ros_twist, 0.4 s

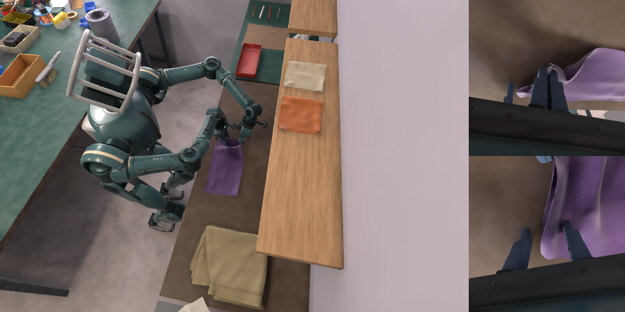R 421 175 800, 25 0 -97, 0 -100 0, 44. L 505 153 843, -23 -16 -96, 0 -99 16, 2. Base. Camera 598 -609 1929, -9 52 -85, 99 17 0

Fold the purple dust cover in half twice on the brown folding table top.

right_twist: {linear: {x: 0.001, y: 0.000, z: -0.006}, angular: {x: 0.00, y: 0.00, z: 0.00}}
right_gripper: {position: 0.041}
left_twist: {linear: {x: 0.000, y: 0.000, z: 0.000}, angular: {x: 0.00, y: 0.00, z: 0.00}}
left_gripper: {position: 0.000}
cmd_vel: {linear: {x: 0.000, y: 0.000}, angular: {z: 0.000}}
